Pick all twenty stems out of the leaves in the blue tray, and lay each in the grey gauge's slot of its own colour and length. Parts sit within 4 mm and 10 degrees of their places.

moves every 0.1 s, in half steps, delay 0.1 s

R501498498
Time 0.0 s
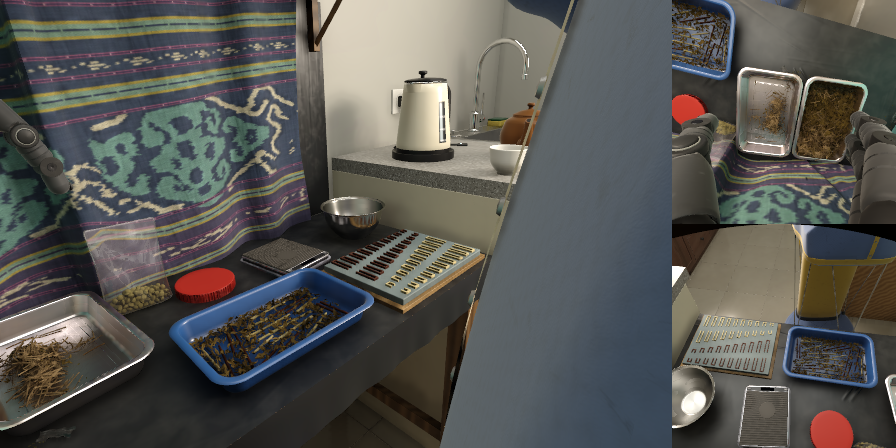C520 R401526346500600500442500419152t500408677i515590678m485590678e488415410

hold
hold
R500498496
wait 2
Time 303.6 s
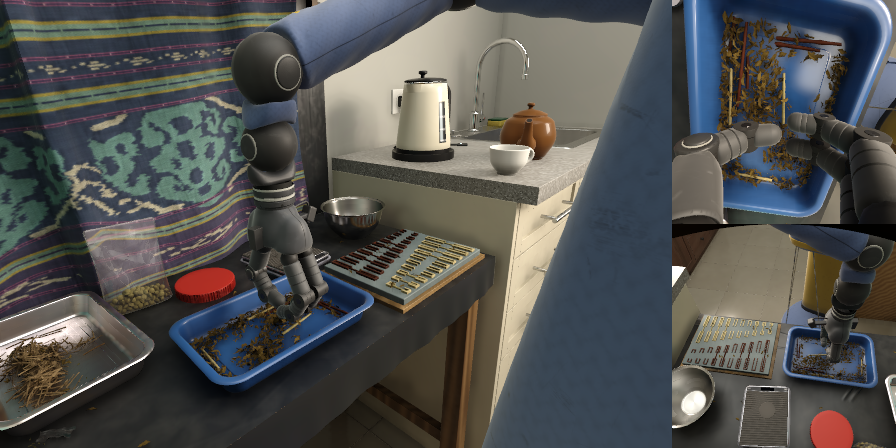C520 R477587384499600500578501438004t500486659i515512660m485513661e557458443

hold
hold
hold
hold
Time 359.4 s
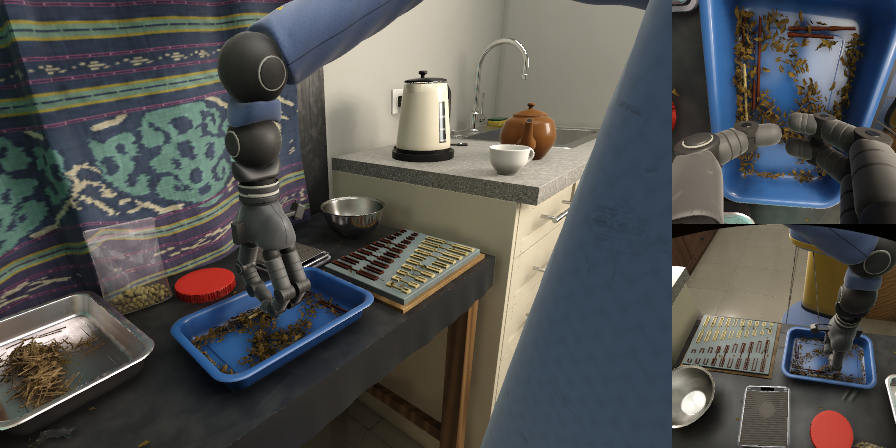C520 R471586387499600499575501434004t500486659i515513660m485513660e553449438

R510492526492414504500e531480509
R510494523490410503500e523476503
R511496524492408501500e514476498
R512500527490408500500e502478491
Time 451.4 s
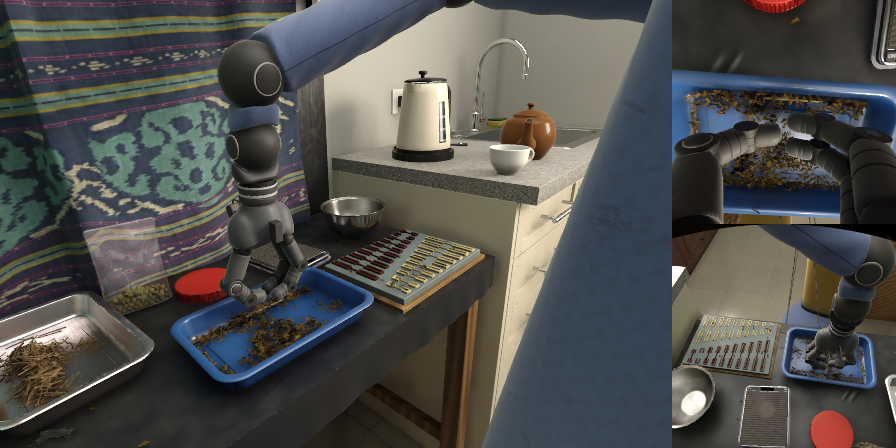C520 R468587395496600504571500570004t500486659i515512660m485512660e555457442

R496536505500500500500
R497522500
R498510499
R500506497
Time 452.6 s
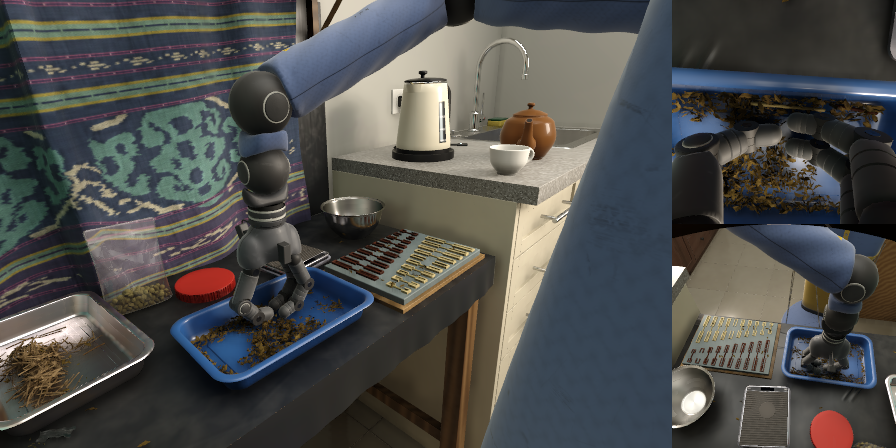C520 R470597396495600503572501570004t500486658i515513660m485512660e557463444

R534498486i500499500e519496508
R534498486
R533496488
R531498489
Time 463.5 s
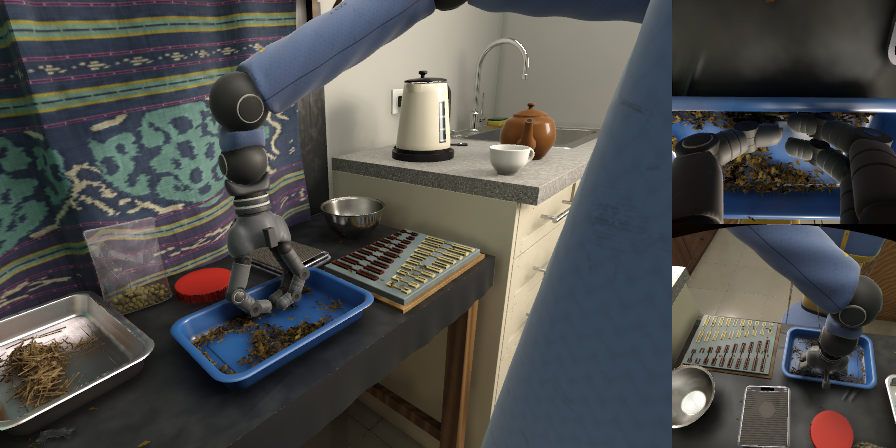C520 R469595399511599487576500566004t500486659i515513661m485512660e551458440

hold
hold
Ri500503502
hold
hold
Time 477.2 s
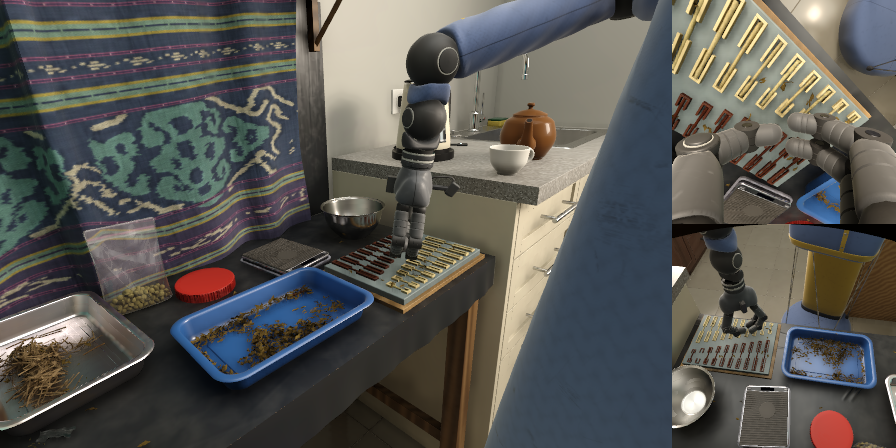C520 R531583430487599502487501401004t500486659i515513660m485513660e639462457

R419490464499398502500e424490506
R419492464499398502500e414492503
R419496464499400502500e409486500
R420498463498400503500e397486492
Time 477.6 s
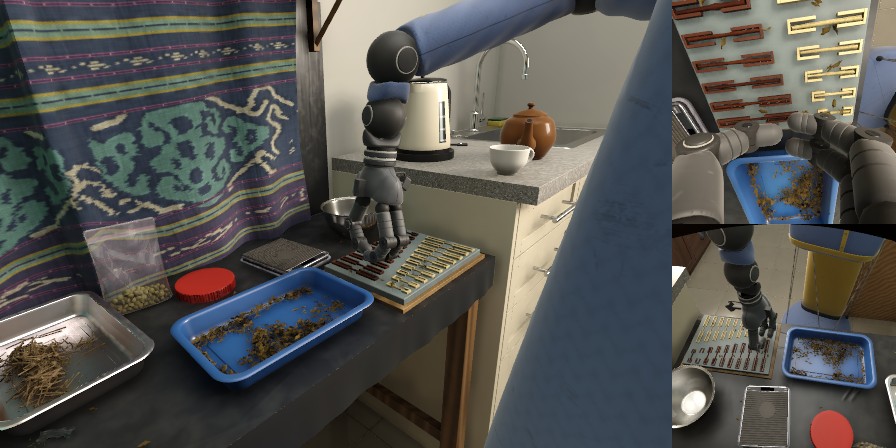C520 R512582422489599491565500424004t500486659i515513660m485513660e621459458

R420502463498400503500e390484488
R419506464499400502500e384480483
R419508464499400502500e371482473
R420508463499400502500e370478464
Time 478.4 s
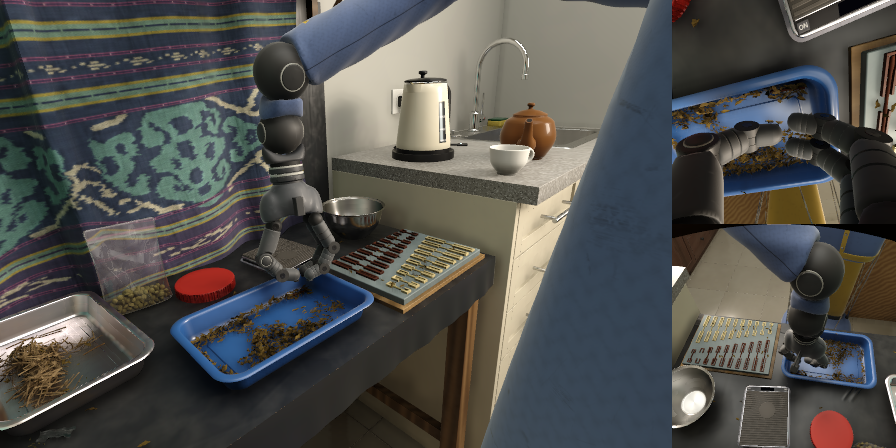C520 R480585407509599485586500550004t500486659i515513660m485513660e569449446

R485500490499478502500e473498486
R495500496
hold
hold
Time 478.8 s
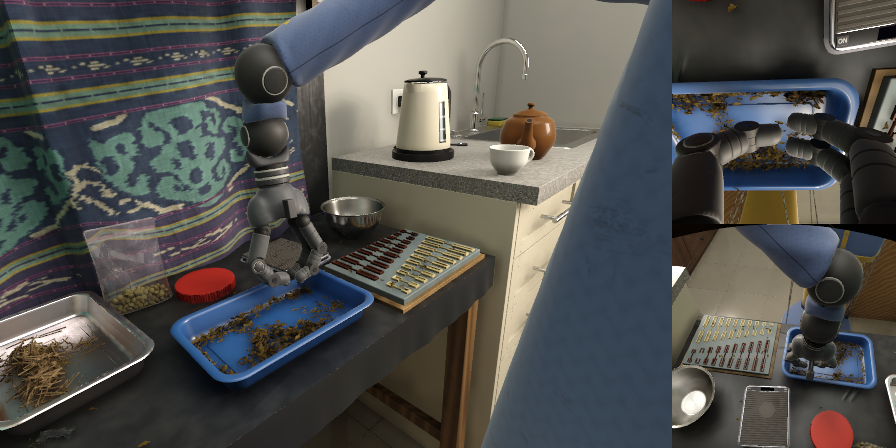C520 R477585406510598486578501562004t500486659i515513660m485513660e562447442

R499508502
R498520506503502500500
R498534506
R498540506500502500500
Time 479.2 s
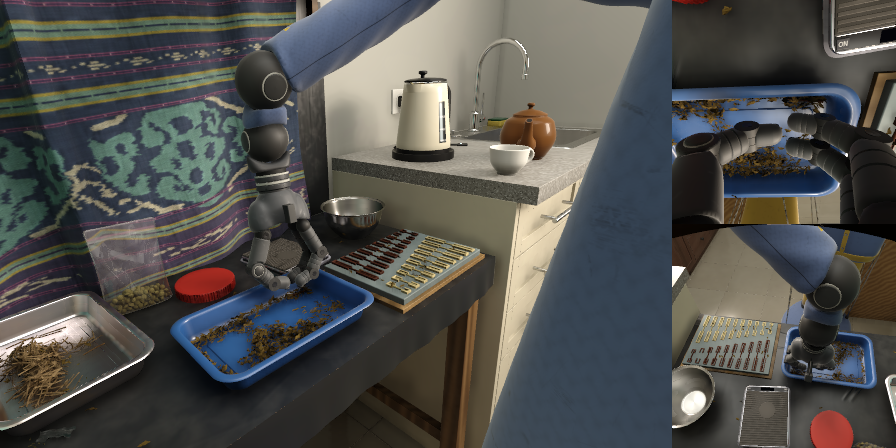C520 R477589407510599487579500562004t500486659i515513660m485513660e561449442

R498534503
R500522500
R500510497
R500506497
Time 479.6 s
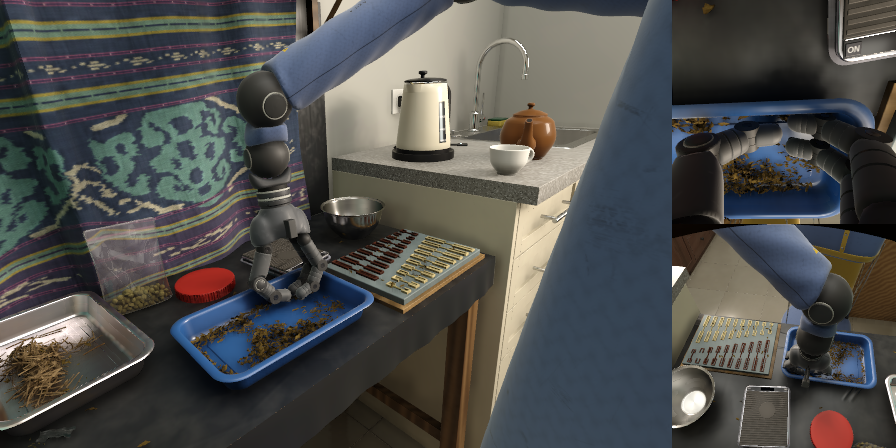C520 R477595408510598486579501561004t500486659i515513660m485513660e559454443

hold
R499502494
R499502489
R499500479i500501502
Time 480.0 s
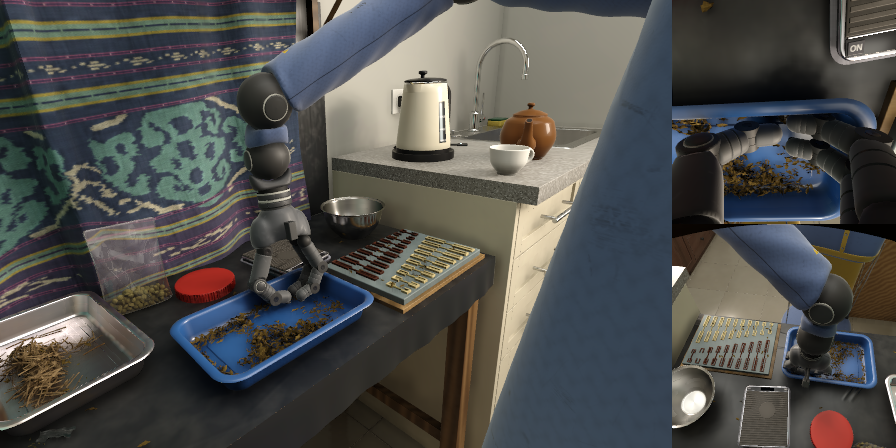C520 R477596407510599486579500561003t500486659i515512659m485513660e559455444

R499500469
R500500462
R499500456
R499498456
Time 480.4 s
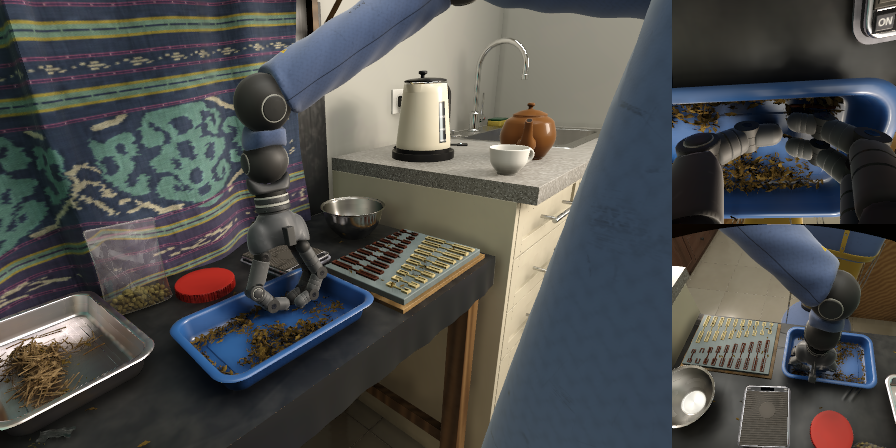C520 R476596401510599486579500561004t500486659i515513660m485513660e558455443

R499498456
R499498456
R498498458i500500499
R498498458
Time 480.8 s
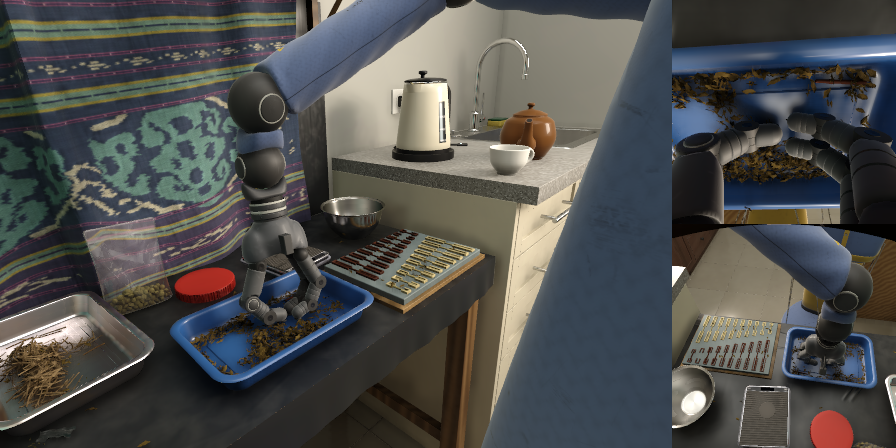C520 R476596392510599486579500561004t500486659i515513661m485513660e555456442

R499498466e486498492
R499498476e489498494
R495498493
R491498505
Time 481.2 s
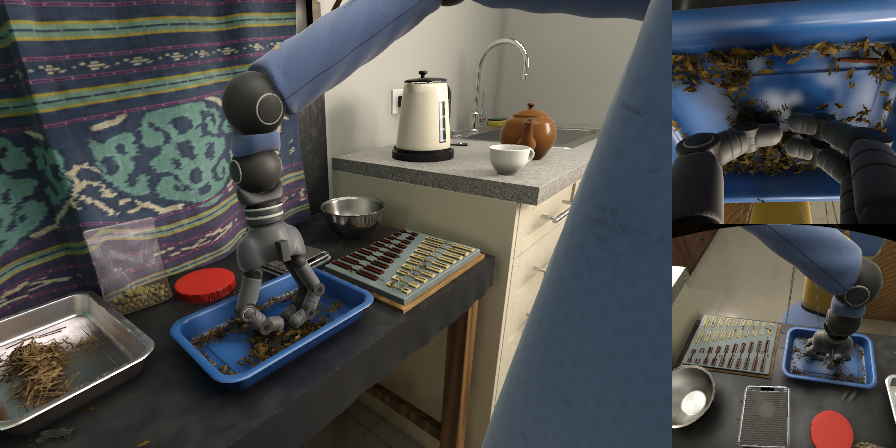C520 R476596387510599486579500561004t500486659i515513660m485513660e552456440

R490498510
R493494505
R497480500502502501500
R498464499502510501500
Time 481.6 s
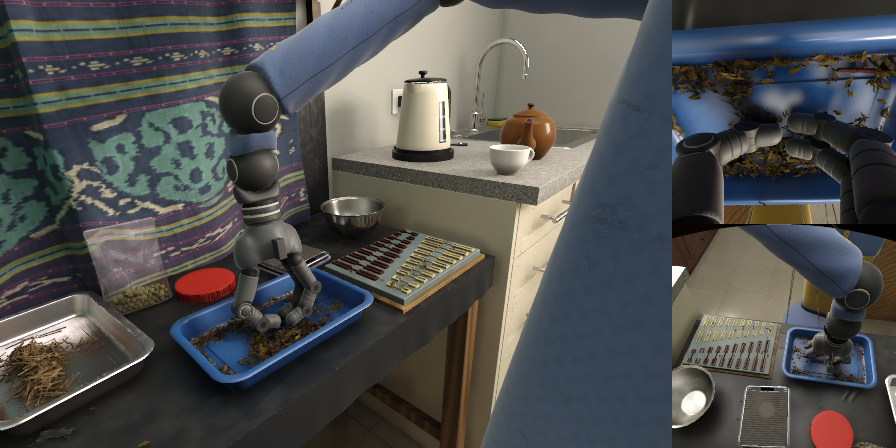C520 R474596388510599486579501561004t500486659i515513660m485513660e552456440

R500464500504540501500
R500474503508572503500
R500484503510590503500
R500488500509594502500e530524521
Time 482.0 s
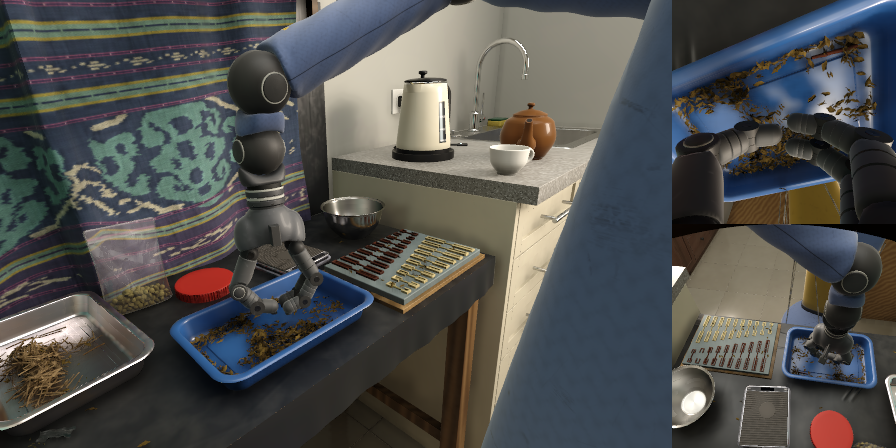C520 R474589389503599488596500529004t500486659i515513660m485513660e558455443

R496490499510594500500e514518511
R497490500511594499500e503516505
R497492500511594496500e493518502
R497490500509592495500e487512497
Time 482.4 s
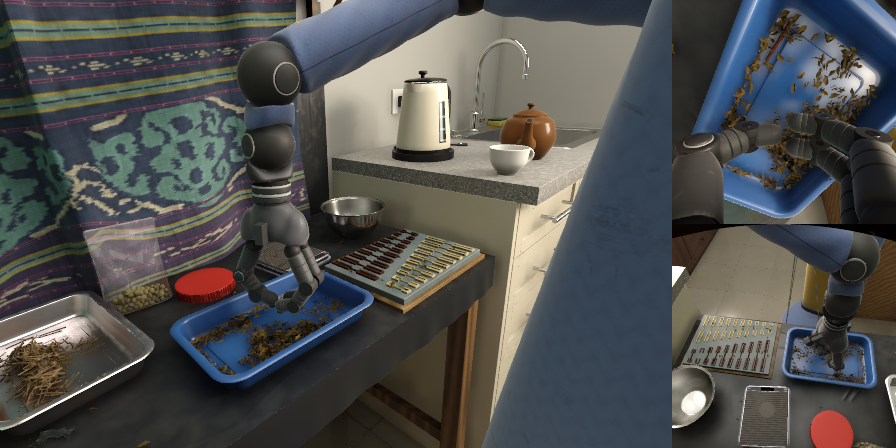C520 R474588390497600495592501461004t500486659i515513660m485513660e561459446

R497492500507576495500
R498494499505554497500
R498494499502530497500
R500498497501512498500
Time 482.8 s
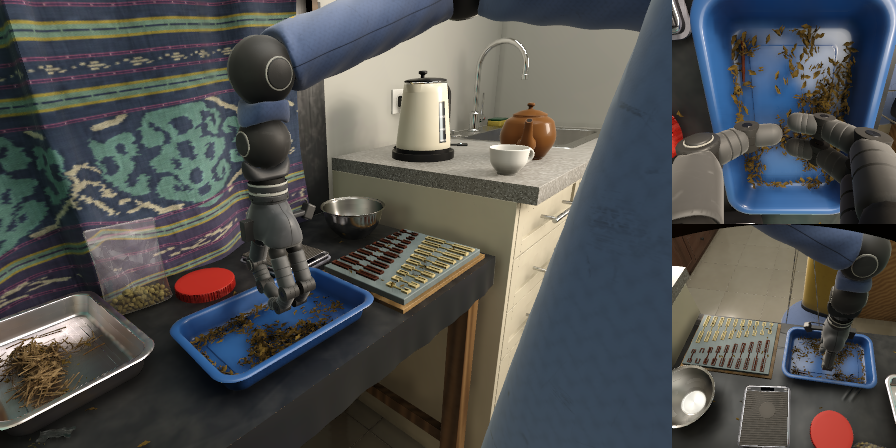C520 R473586390498600499565501424004t500486659i515513660m485513660e559461445

R500498497
hold
hold
R500496500500492500500
R501492506499480502500
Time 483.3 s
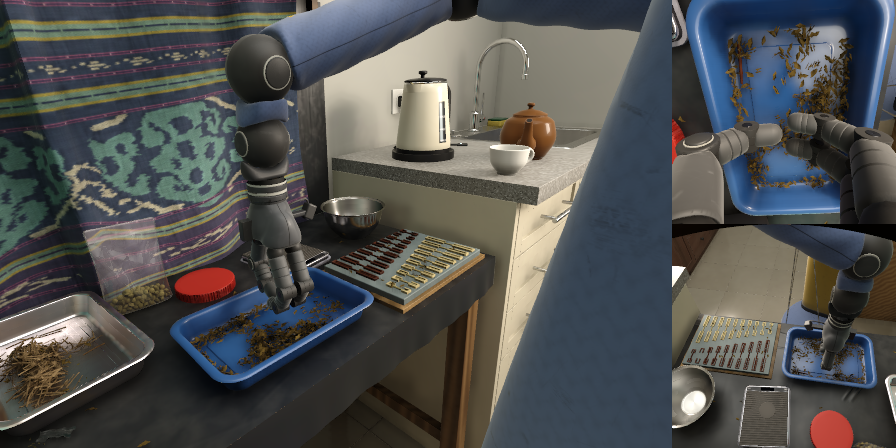C520 R473586390499600500561500421004t500486659i515513660m485513660e558461445

R503490512498458503500
R507490521495434503500e530486511
R507492526492418504500e531482509
R506494528492414504500e528482507
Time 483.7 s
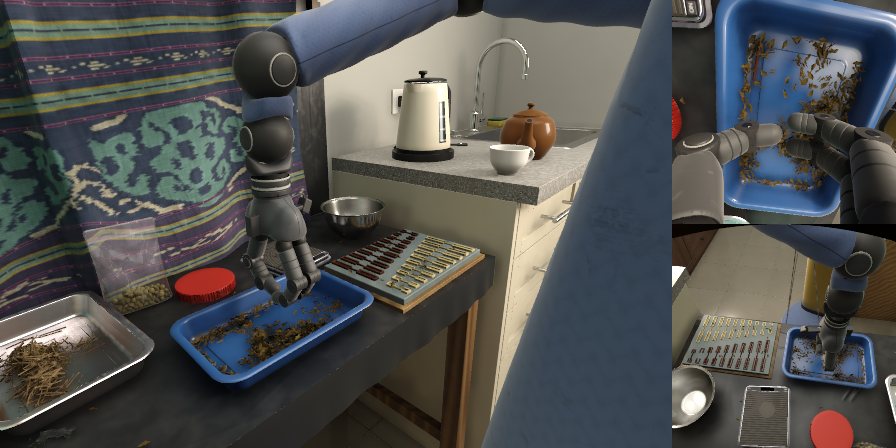C520 R474585392498600498577501436004t500486659i515513660m485513660e562459446

R505496527490412503500e520484503
R503496528492412501500e511480499
R505500527490412500500e498478493
R505502527491414498500
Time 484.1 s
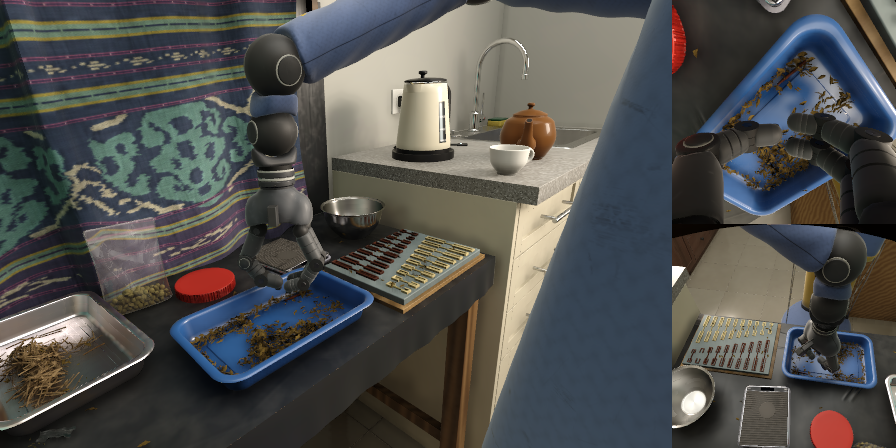C520 R475584399500600490600500502004t500486659i515513660m485513660e566454447

R505502527492418497500
R504502518494436498500
R500500510497458498500
R502498504498478499500
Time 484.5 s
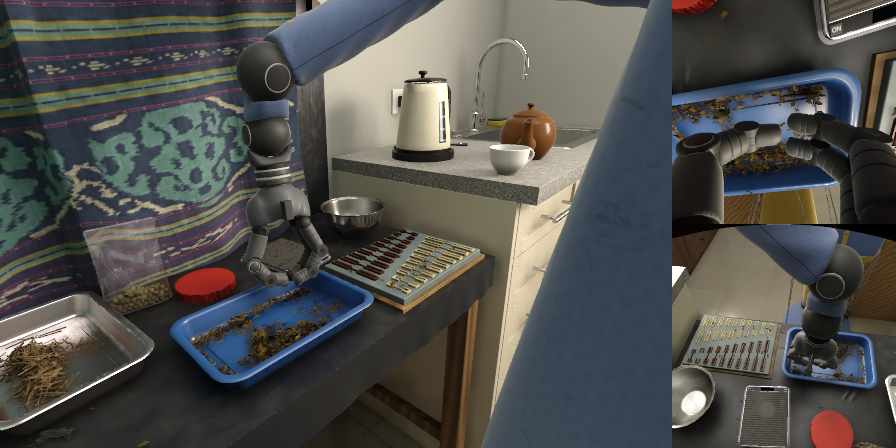C520 R477585405508599487583500556004t500486659i515513660m485513660e563449443

R500498500
hold
hold
R497508500
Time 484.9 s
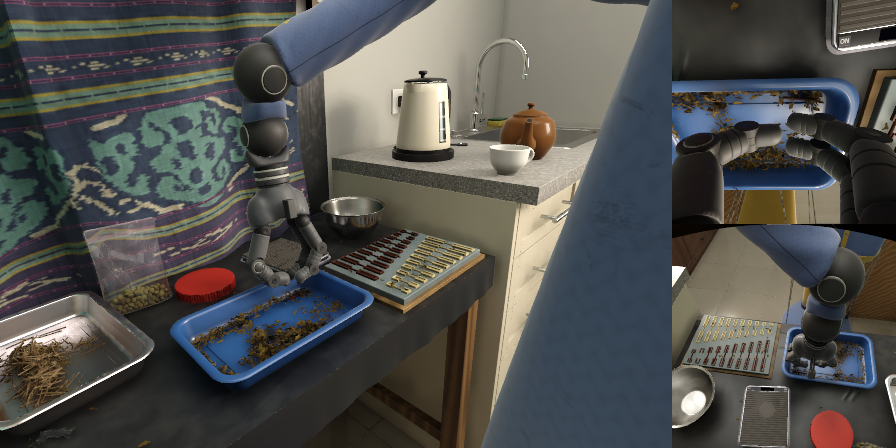C520 R477585406510599487577501564004t500486659i515513660m485513660e561448442

R496522502
R498536503
R499542502
R498534499
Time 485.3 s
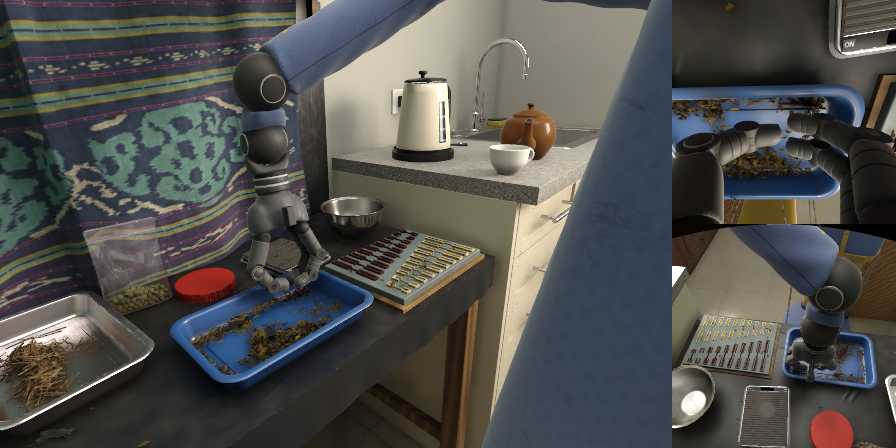C520 R476590406510599487577500563004t500486659i515513660m485513660e560451443

R500520497
R500510497
R500508497
hold
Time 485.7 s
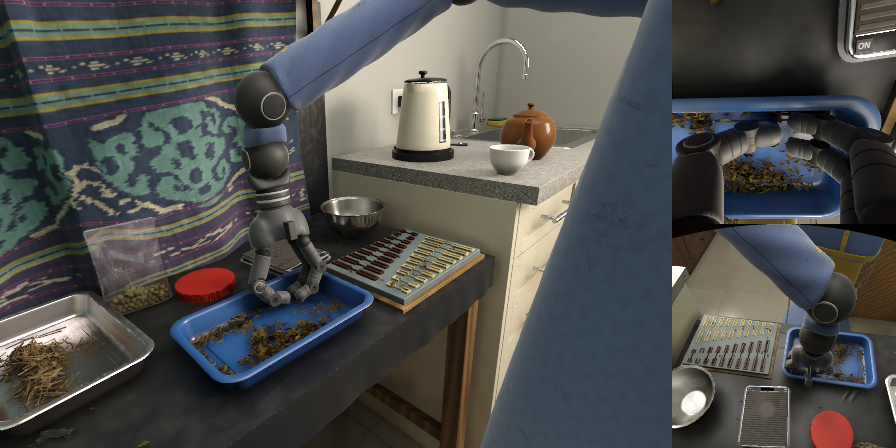C520 R476596406510599487577500563004t500486659i515513660m485513660e559455444

hold
Ri500501502
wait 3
Ri500501503
hold
Ri500502503
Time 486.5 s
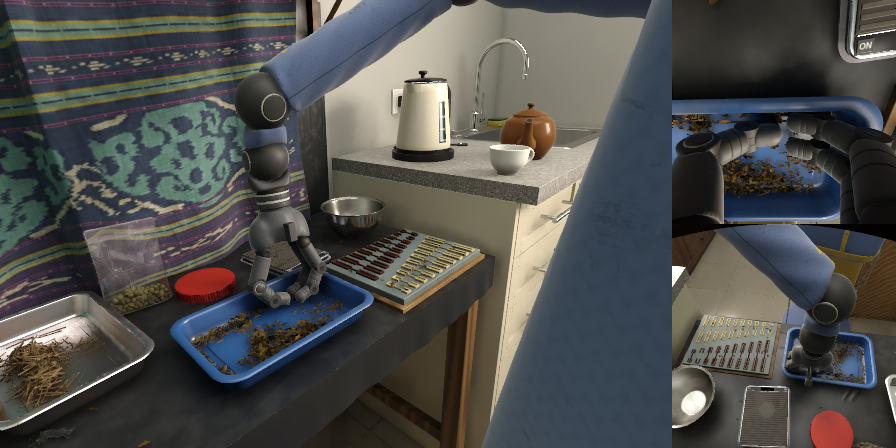C520 R476596406510599487577500563003t500486659i515512659m485513660e559456443

hold
hold
hold
R501502498i500504503
hold
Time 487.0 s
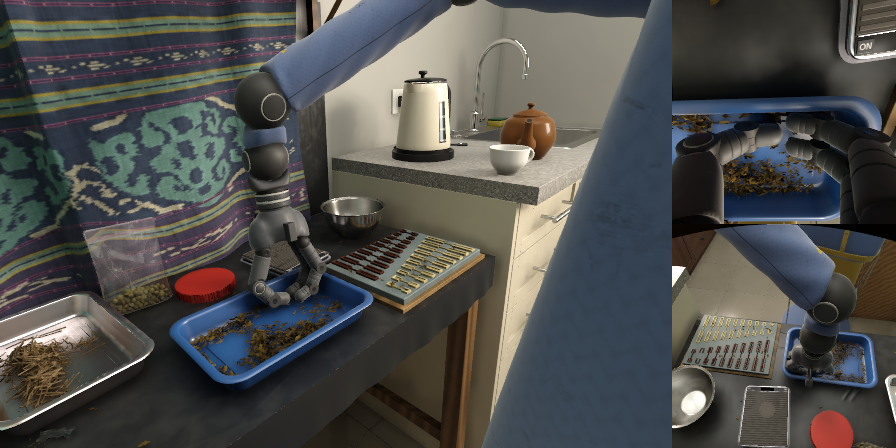C520 R476596406510599487577500563003t500486659i515511659m485513660e559455443

hold
Ri500505504
hold
hold
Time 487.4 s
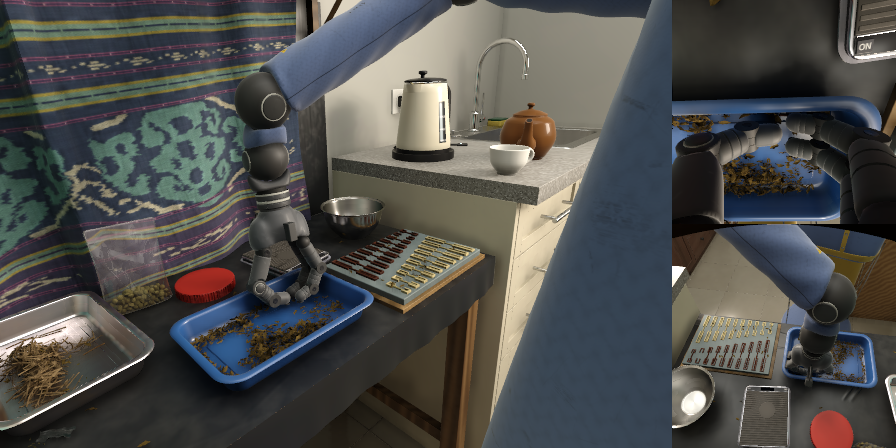C520 R476596407510599487577500563003t500486659i515511659m485513660e559455443

Ri500506504
hold
hold
R500500497
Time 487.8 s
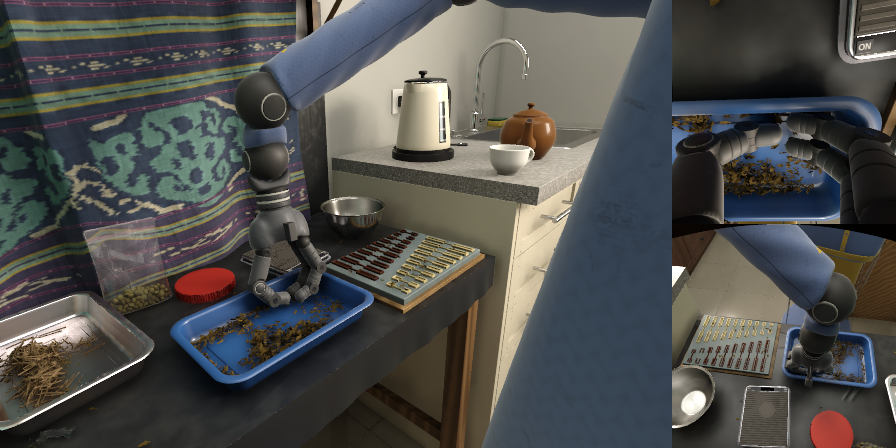C520 R476596407510599487577500563003t500486659i515512660m485513660e559455443

R500498497
R501498498
hold
hold
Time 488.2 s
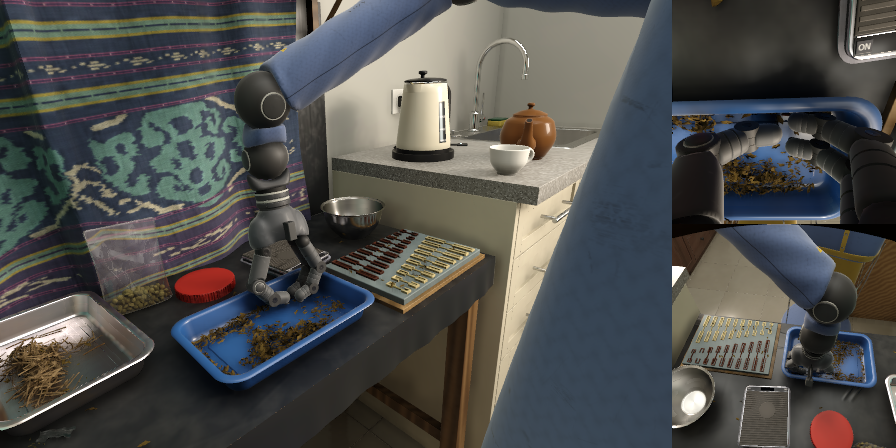C520 R476595407510599487577500563004t500486659i515513661m485513660e559455443

hold
Ri500503502
hold
hold
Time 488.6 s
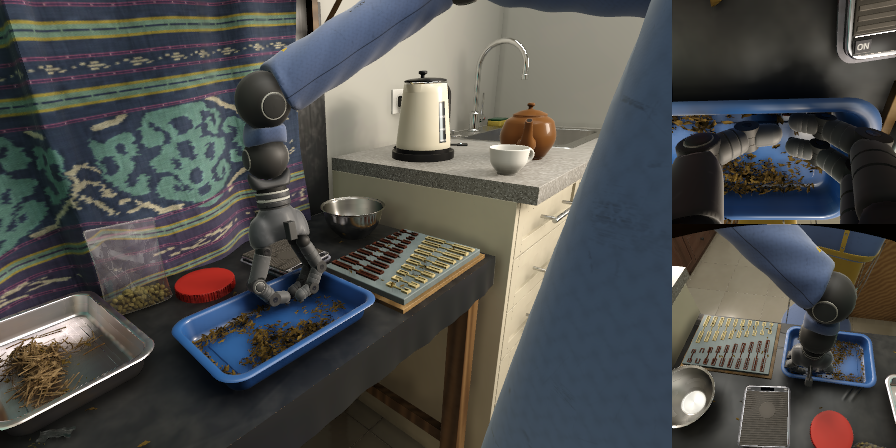C520 R476595407510599487577500563005t500486659i515514661m485513660e559455443

Ri500502501
hold
hold
Ri500501501
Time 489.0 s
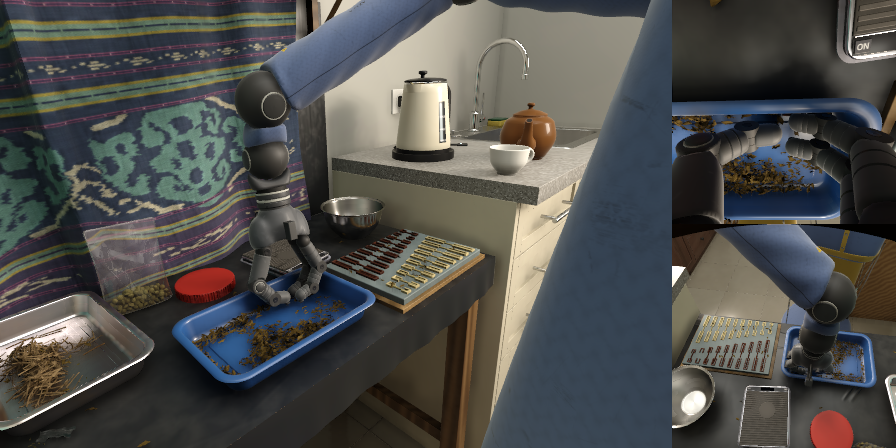C520 R476595407510599487577500563005t500486659i515514661m485513660e559455444

R500500497
hold
R500498497i500500501
hold
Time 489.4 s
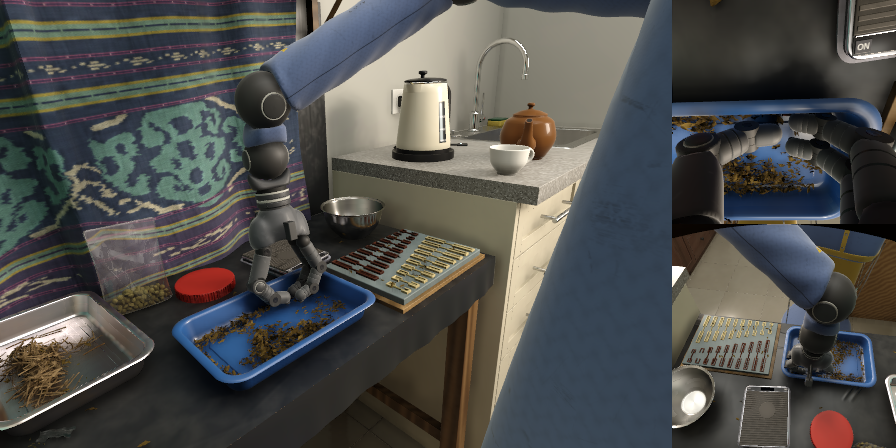C520 R476595407510599487577500563005t500486659i515514661m485513660e559455444

hold
R500498497i500499500
hold
hold
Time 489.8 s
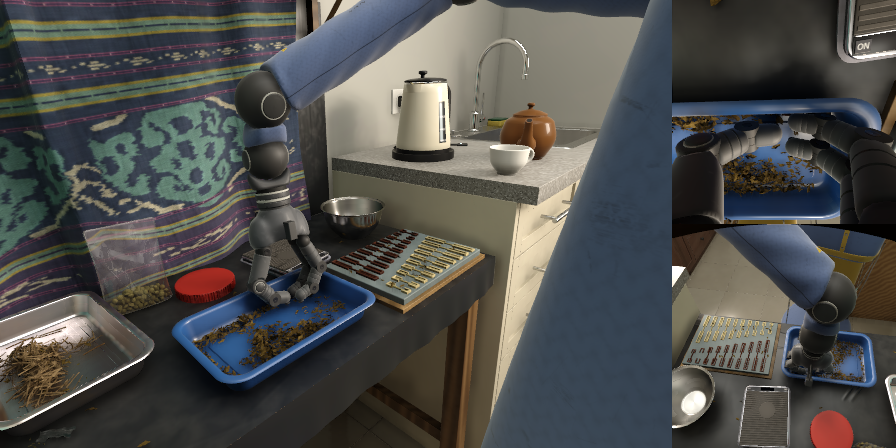C520 R476595407510599487577500563004t500486659i515513661m485513660e559455444

hold
Ri500500499
hold
hold
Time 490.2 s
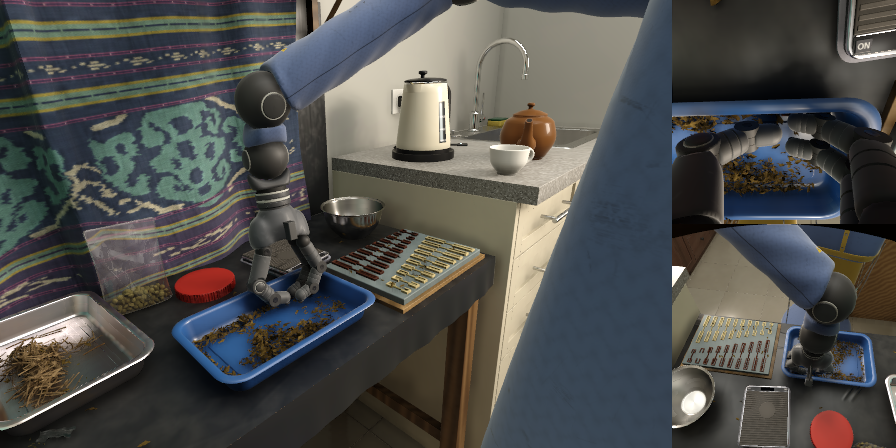C520 R476595407510599487577500563004t500486659i515513661m485513660e559455444

hold
hold
hold
hold
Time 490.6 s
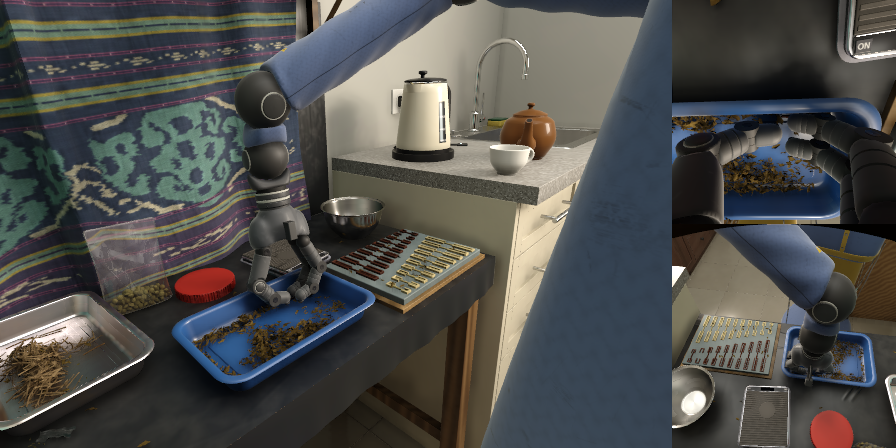C520 R476595407510599487577500563004t500486659i515513660m485513660e559455444

hold
R500500497
hold
hold
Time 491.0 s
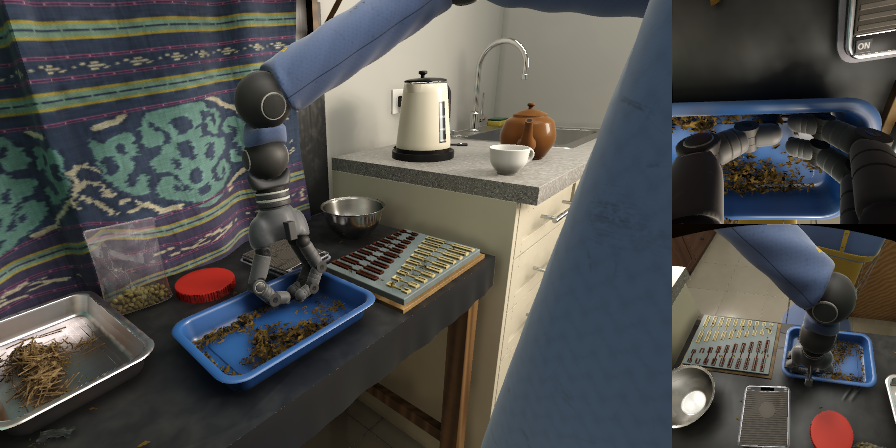C520 R476595406510599487577501563004t500486659i515513660m485513660e559455444

hold
hold
hold
hold
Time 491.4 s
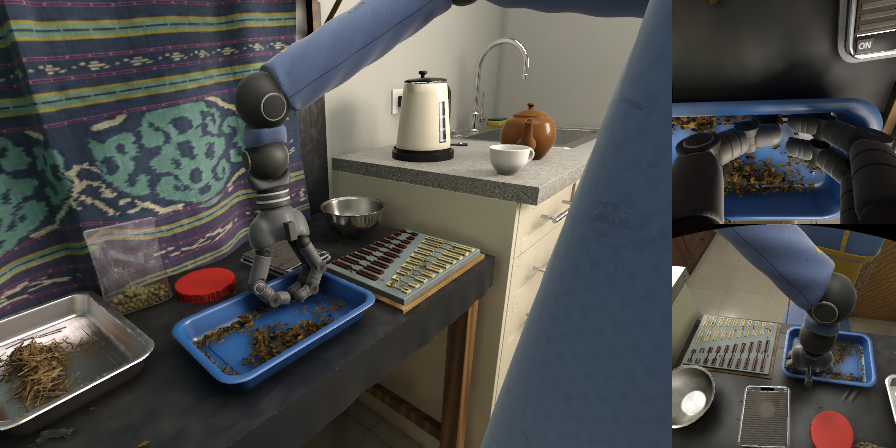C520 R476596406510599487577500563004t500486659i515513660m485513660e559455444

hold
hold
hold
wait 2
R498500499
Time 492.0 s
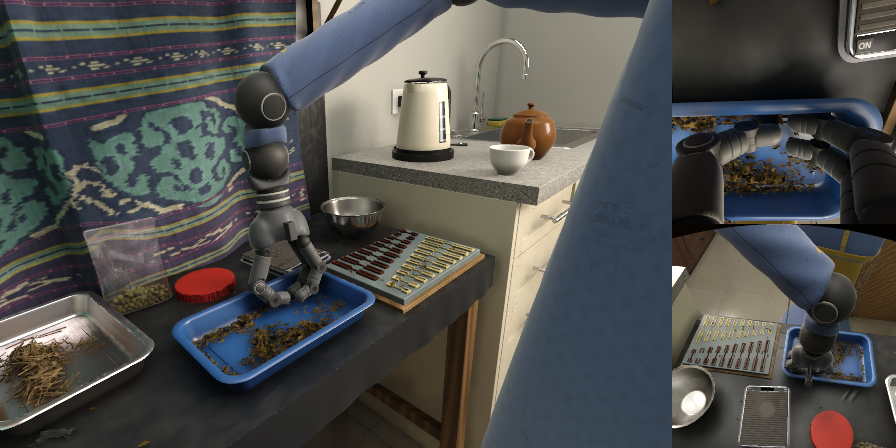C520 R476596406510599487577500563004t500486659i515513660m485513660e559455444

Re497498498
R500500497
R499500494i500500501
R499500489
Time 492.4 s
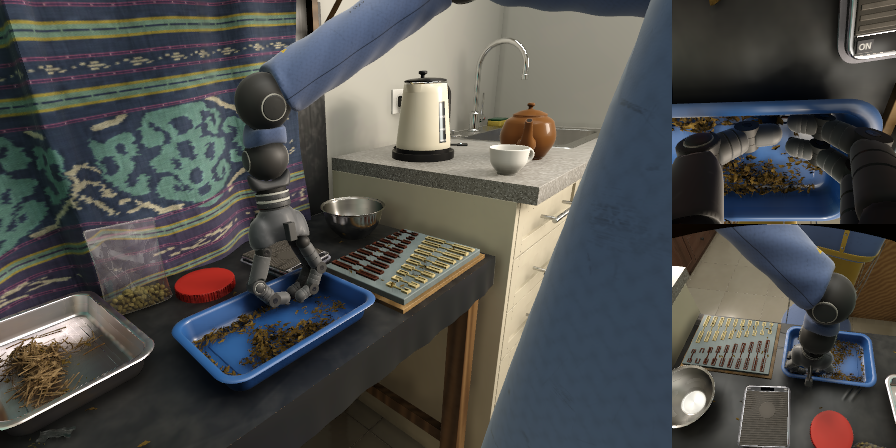C520 R476596406510599487577500563004t500486659i515513659m485513660e558455443

R499500482
R499500472
R498500463
R496500456
